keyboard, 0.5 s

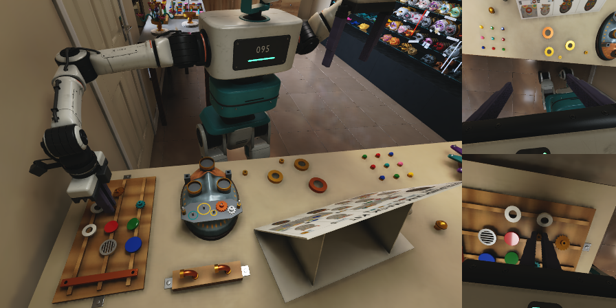R -340 577 349, 0 100 0, -16 0 99, 12. L 340 230 634, 0 100 0, -93 0 -38, 128. Base. Camera 610, 3 70 71, 100 -4 0

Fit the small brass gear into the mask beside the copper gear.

R> d16 r8 w3 x4
